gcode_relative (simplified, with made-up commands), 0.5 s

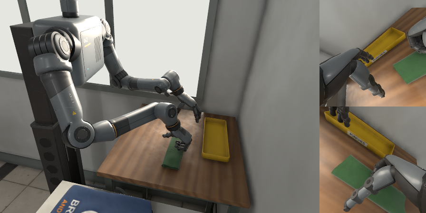R 533 -76 18, -18 16 -97, 98 -6 -19, 49, tips 49 -32 109, 23 33 95, 6 34 91, -12 32 90. L 563 85 87, -1 1 -100, -99 13 1, 96, tips 17 11 122, 29 -104 124, 6 -105 125, -18 -105 121. Base. Camera 495 -880 651, -7 88 -47, 99 10 5

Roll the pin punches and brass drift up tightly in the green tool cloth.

T1 G91 G1 X1.7 Y0.0 Z21.2 A0.0 B0.0 C0.0 S49.0
